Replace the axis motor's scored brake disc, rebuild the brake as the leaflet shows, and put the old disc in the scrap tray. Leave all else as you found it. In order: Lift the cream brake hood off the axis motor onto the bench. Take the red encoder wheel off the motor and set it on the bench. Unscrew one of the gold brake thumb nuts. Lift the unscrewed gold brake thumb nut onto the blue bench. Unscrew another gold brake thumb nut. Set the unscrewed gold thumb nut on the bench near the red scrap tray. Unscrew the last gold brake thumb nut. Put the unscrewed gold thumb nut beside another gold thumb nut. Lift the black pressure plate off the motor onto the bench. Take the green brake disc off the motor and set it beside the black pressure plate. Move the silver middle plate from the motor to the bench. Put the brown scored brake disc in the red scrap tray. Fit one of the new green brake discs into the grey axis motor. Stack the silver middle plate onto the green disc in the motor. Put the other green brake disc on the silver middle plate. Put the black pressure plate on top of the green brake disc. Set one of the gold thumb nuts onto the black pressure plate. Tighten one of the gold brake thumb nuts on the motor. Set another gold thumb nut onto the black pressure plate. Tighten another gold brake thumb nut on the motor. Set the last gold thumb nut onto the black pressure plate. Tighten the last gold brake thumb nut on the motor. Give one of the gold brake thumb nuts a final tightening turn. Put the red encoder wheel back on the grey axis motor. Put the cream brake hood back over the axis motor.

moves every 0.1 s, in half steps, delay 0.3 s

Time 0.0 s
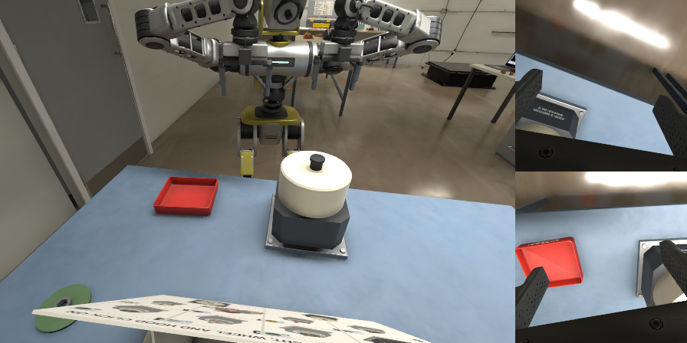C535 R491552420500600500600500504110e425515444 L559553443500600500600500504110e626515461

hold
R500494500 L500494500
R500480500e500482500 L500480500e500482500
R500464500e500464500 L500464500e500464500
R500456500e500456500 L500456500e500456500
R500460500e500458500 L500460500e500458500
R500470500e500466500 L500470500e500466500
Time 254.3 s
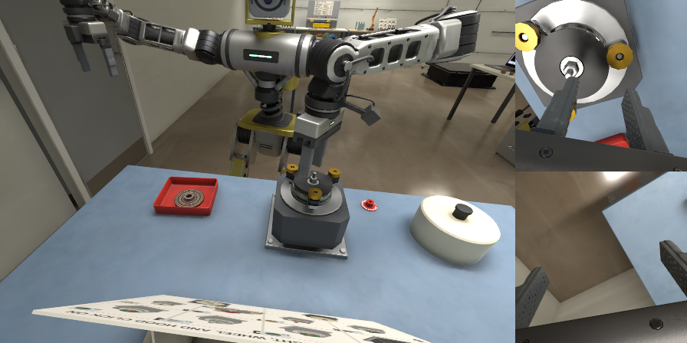C535 R382544438500600500590500457110e382521503 L530573358500600500437500423044e595511389

L506540484500454500500e496512493
L503546493500484500500e498514494
L502544499e498516494
L500534500e500514496
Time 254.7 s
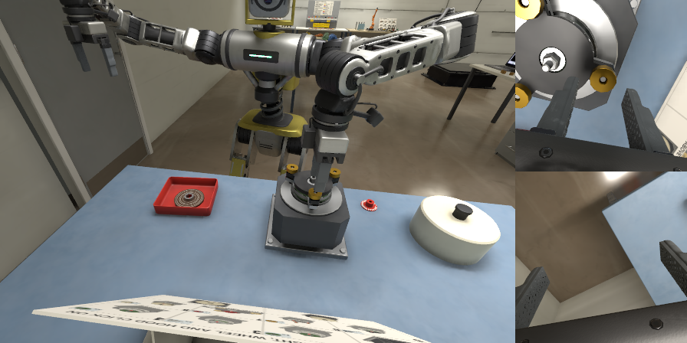C535 R382544438500600500590500457110e382521503 L532576352500600500494500400044e594511388

L500520500e499506498
hold
hold
hold
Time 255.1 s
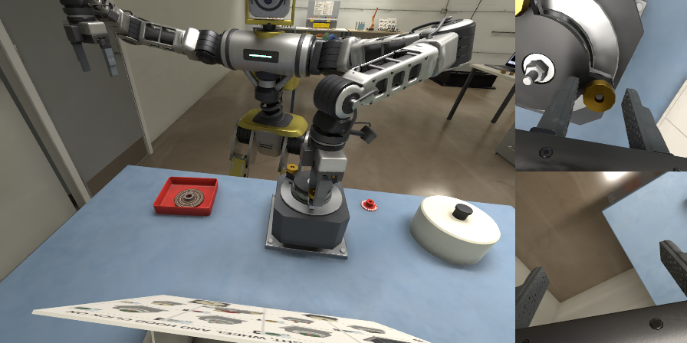C535 R382544438500600500590500457110e382521503 L533586351500600500501500400044e594514386

L499498503
L498496504
hold
hold
L500500500500500500476
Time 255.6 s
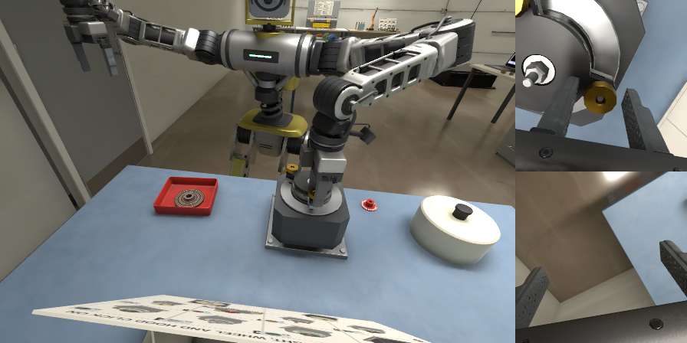C535 R382544438500600500590500457110e382521503 L533586351500600500501500400044e593514387

hold
hold
hold
hold
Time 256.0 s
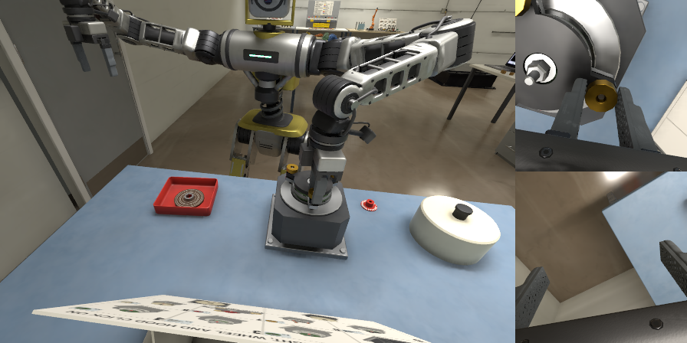C535 R382544438500600500590500457110e382521503 L533585351500600500501500400029e593514387

hold
L499500503500540500500
L499500503500580500500
L499500503500596500500e503502501
L499500503500598500500
L499500503500598500500
L501500502500592500500
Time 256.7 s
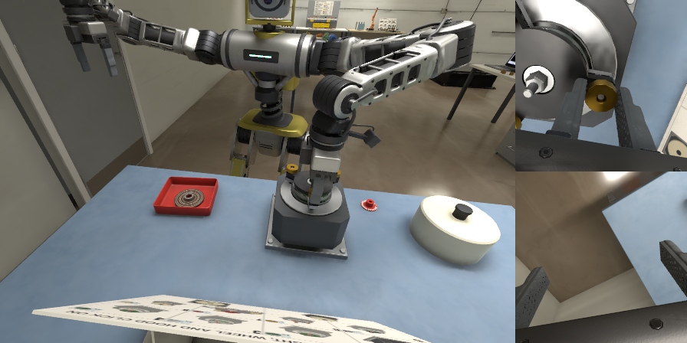C535 R382544438500600500590500457110e382521503 L533585351500600500473500404029e594515386

L500500500500560500500
hold
hold
hold
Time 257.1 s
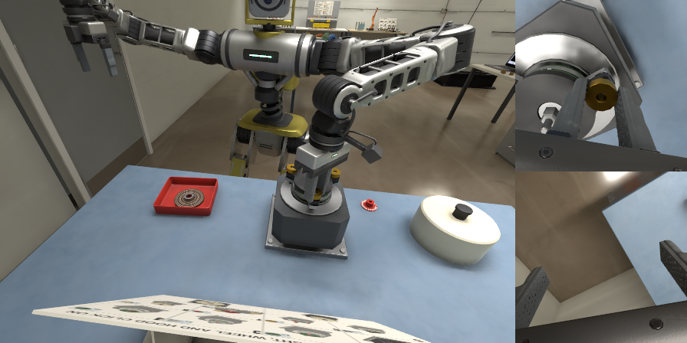C535 R382544438500600500590500457110e382521503 L532585351500600500418500443029e594517386

L500500500500504500515
hold
hold
hold
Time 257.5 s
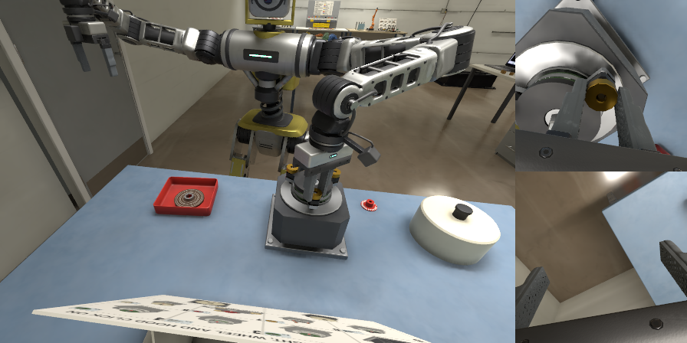C535 R382544438500600500590500457110e382521503 L532585351500600501413500451029e594517386

hold
hold
L501466502e502482506
L508434505e509470513
L530436521
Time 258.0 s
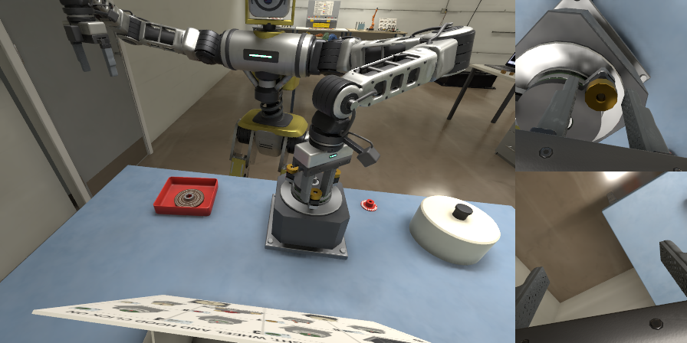C535 R382544438500600500590500457110e382521503 L532585351500600501412500452044e594517386

L559458540
L580480550
L588494555
L589502559
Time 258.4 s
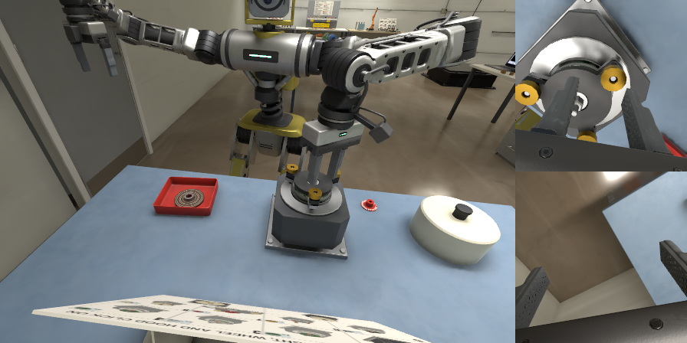C535 R381544438500600500590500457110e382521503 L537574355500600500412500452044e598513389

L590506561
L590512558
L587522558
L580542553
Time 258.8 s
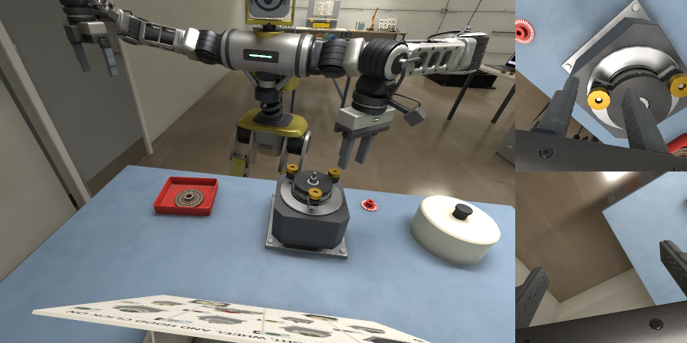C535 R382544438500600500590500457110e382521503 L556573366499600500412499452044e615520403

L574560548
L562576541e521560584
L551588534e513550575
L541594526e507532562
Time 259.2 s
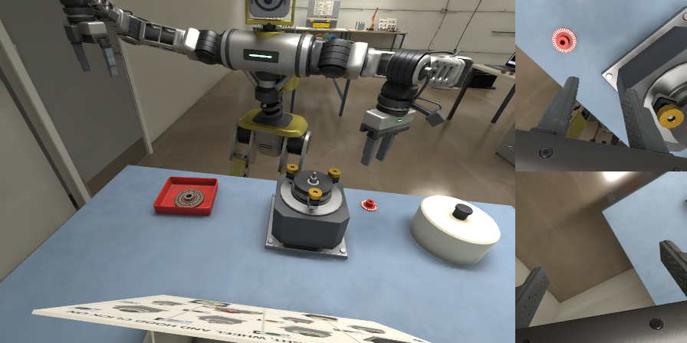C535 R382544438500600500590500457110e382521503 L574580378499600500412499452044e628534422

L534596523e505508549
L521590515e505486523
L513578508e503478501
L504546502e503482493
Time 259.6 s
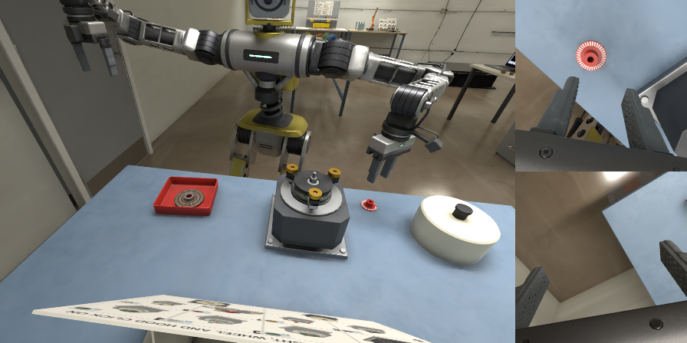C535 R382544438500600500590500457110e382521503 L585599385499600501412500452044e631544439

hold
hold
L500498500
L500502500
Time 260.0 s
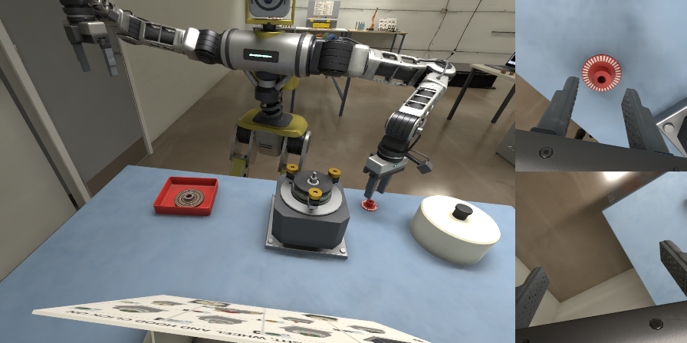C535 R382544438500600500590500457110e382521503 L587613386500600501412500453044e632541440

L498518501
L498534501e500482481
L500536500e500478478
L500532500e500484481
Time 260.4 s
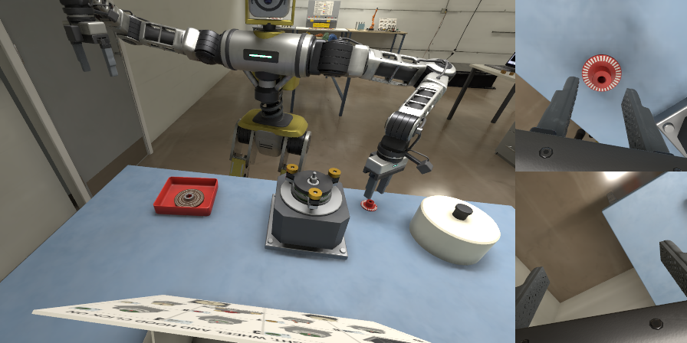C535 R382544438500600500590500457110e382521503 L587613386500600501412500452044e632541441

L500528500498498501500
L500524500
L500516500
hold
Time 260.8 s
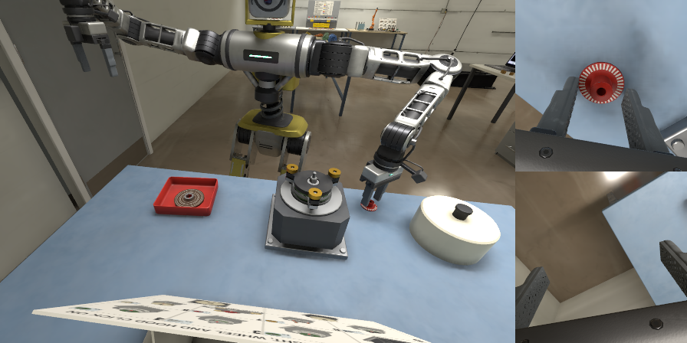C535 R382544438500600500590500457110e382521503 L587620387500600501412500452044e632537436

hold
L500500500500500500466
hold
hold
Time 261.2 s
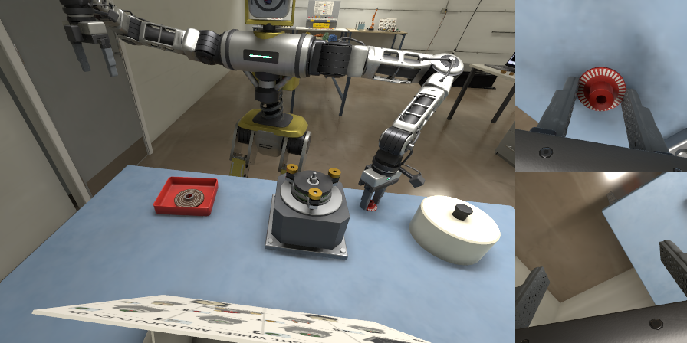C535 R382544438500600500590500457110e382521503 L587623387499600500412499452044e631537434

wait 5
L499500498
hold
hold
hold
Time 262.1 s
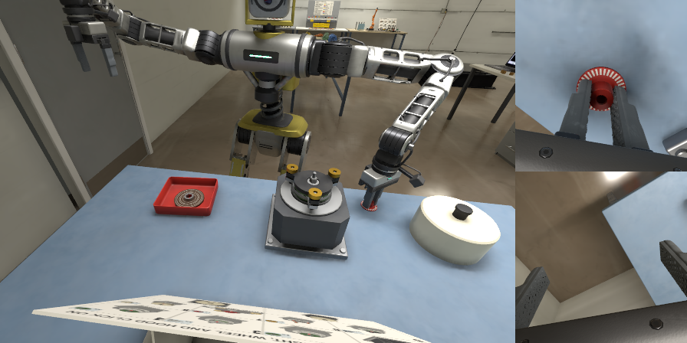C535 R382544438500600500590500457110e382521503 L587623387499600500412499452020e631537434

L500468500e501494509
L500436500e505492526
L501426502
L500432500
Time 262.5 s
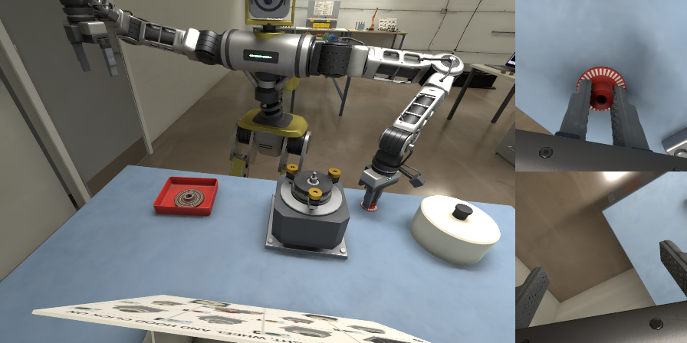C535 R382544438500600500590500457110e382521503 L587623386499600500412499452020e631537434

L500456500
hold
hold
hold
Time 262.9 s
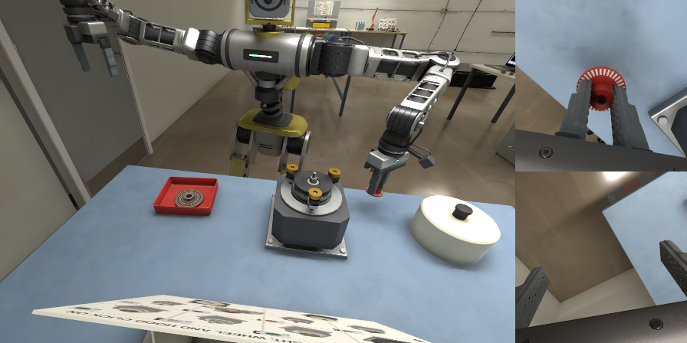C535 R382544438500600500590500457110e382521503 L587609386499600500412499452020e632536440

L491466497
L481430493
L471408488
L461404485
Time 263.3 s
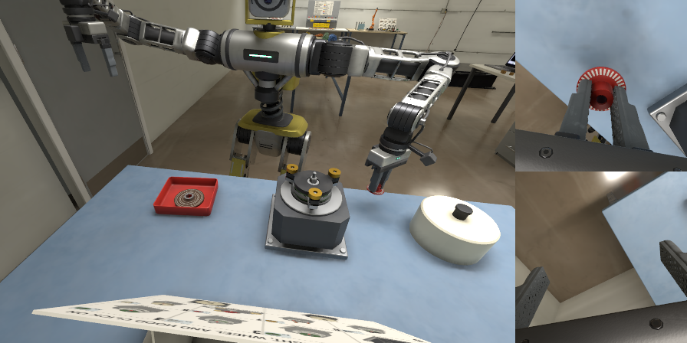C535 R382544438500600500590500457110e382521503 L587607386499600500412499452020e632536440

L450406478
L438414474
L422432467
L411452462
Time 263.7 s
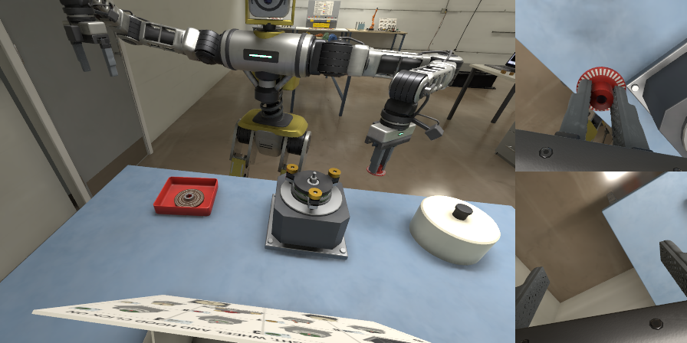C535 R382544438500600500590500457110e382521503 L580586384499600500412499452020e632535436

L402472459
L399486458500500500500e436462401
L398494457
L401500457
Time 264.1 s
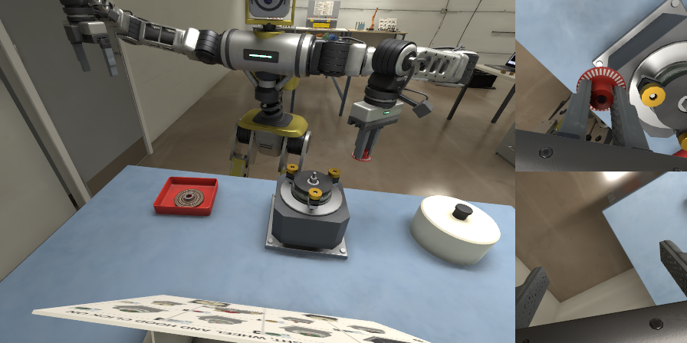C535 R382544438500600500590500457110e382521503 L562573376500600500412500452020e625530416

L417520468
L442534476
L471526488
L492510495
